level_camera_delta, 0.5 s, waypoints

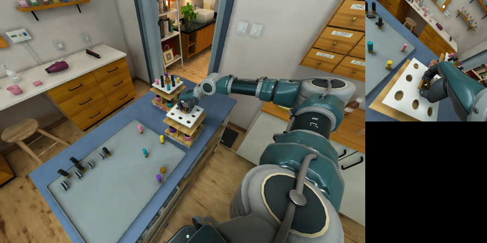R 23 510 519, -1 100 3, -85 -3 53, 22, tips 15 29 124, 24 66 125, 6 66 125, -10 43 56, -22 42 51. Base. Head -39 48. Camera 715, 1 76 65, 100 -2 0

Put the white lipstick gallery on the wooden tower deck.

R501510500499500499485t503526491i498488496m499488495r500500500l500500500
